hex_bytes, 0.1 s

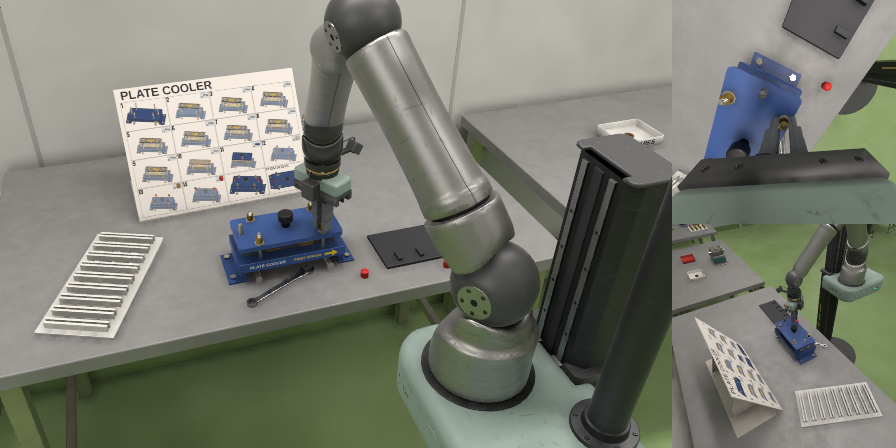R -16 749 1078, 0 100 0, 75 0 -66, 12. Camera 856, 1 57 82, 100 -2 0

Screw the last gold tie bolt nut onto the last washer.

8008008007FC803ADEFF3
